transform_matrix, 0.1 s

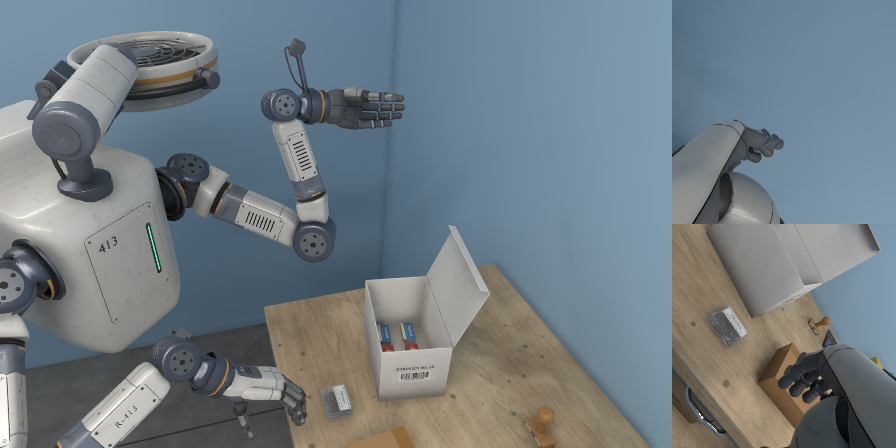R 379 -14 137, 27 -8 -96, 54 84 9, 58, tips 15 10 125, 21 84 125, 4 84 125, -12 84 122, -28 86 109. L 368 452 544, 95 31 8, 26 -88 40, 96, tips 15 12 123, 21 -106 124, 4 -106 125, -13 -107 122, -28 -104 102. Camera 733 -409 891, -41 72 -56, 87 50 0
right matrix: -0.796 0.539 0.274 0.379 0.541 0.838 -0.078 -0.014 -0.272 0.086 -0.958 0.137; gripper: 0.058; thumb: 0.015 0.010 0.125; index: 0.021 0.084 0.125; middle: 0.004 0.084 0.125; ring: -0.012 0.084 0.122; little: -0.028 0.086 0.109
left matrix: -0.193 0.259 0.946 0.368 0.359 -0.879 0.314 0.452 0.913 0.400 0.076 0.544; gripper: 0.096; thumb: 0.015 0.012 0.123; index: 0.021 -0.106 0.124; middle: 0.004 -0.106 0.125; ring: -0.013 -0.107 0.122; little: -0.028 -0.104 0.102

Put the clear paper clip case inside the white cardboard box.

right matrix: -0.796 0.541 0.271 0.379 0.540 0.837 -0.082 -0.036 -0.271 0.081 -0.959 0.139; middle: 0.004 0.083 0.125; little: -0.027 0.086 0.109
left matrix: -0.193 0.260 0.946 0.368 0.359 -0.879 0.315 0.452 0.913 0.401 0.076 0.544
